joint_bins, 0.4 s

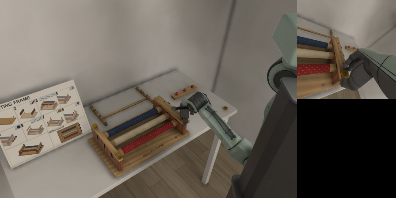R joints -50 -9 126 -28 -88 41, 399 251 947, 4 0 -100, 100 5 4, 37, tips 19 28 149, 31 84 150, 8 84 150, -13 49 78. Torso joints 744. Base. Camera -599 397 1871, 77 4 -63, 8 -100 4

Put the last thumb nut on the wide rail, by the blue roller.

156 129 144 154 131 82 81 128 128 128 128 127 128 128 128 128 128 127 129 128 128 128 128
